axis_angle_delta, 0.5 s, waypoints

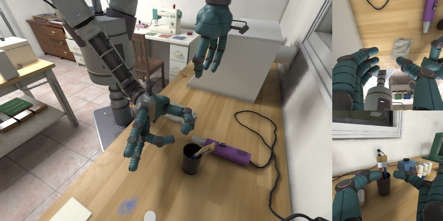R 938 33 996, 99 13 0, 13 -99 -3, 34, tips 0 -33 208, 37 164 207, 0 30 211, -37 164 207. L 712 284 1086, -4 -2 -100, 50 -86 0, 60, tips 0 45 232, 37 -43 235, 0 -43 235, -37 -43 234. Camera 1205 -161 1384, -67 36 -65, 47 88 1

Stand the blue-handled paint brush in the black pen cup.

right position: -7.5 -1.4 3.4; rotation: 0.17 -0.76 0.63 0.8; gripper: 3.4; thumb: 0.0 0.0 0.0; index: 0.0 -0.1 0.1; middle: 0.0 -0.1 0.0; ring: 0.0 0.0 0.0
left position: 0.0 0.1 0.0; rotation: -0.02 -0.59 -0.80 0.8; gripper: 6.0; thumb: 0.0 0.0 0.0; index: 0.0 0.0 0.0; middle: 0.0 0.0 0.0; ring: 0.0 0.0 0.0
